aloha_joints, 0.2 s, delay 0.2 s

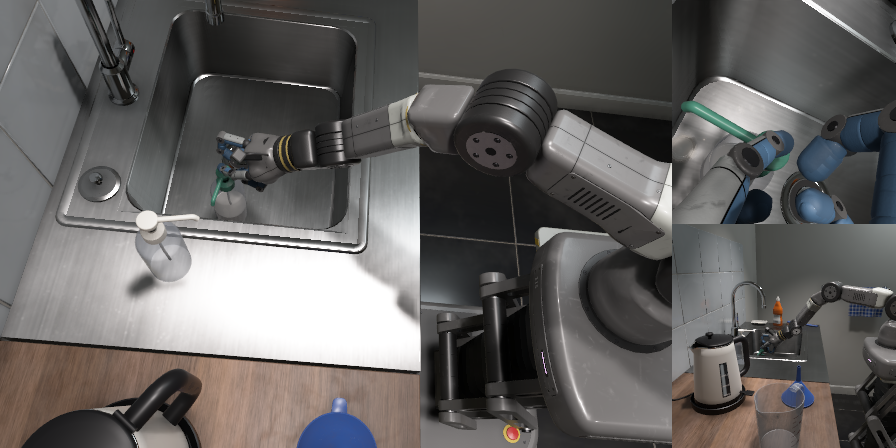R joints 26 75 68 134 23 -46, 624 -222 918, 81 -9 -58, -22 -96 -17, 7, tips 0 -1 124, 19 0 91, 0 19 91, -19 0 91. Torso joints 340. Camera 477 227 1681, -6 -43 -90, -99 -6 10
[0.452, 1.316, 1.183, 2.346, 0.397, -0.811, 0.05, 0.000, -0.001, 0.124, 0.019, 0.000, 0.091, 0.000, 0.019, 0.091, -0.019, 0.000, 0.091, 0.340]

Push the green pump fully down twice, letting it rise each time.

[0.453, 1.308, 1.185, 2.333, 0.392, -0.799, 0.05, 0.000, -0.001, 0.123, 0.019, 0.000, 0.092, 0.000, 0.019, 0.091, -0.020, 0.000, 0.091, 0.340]
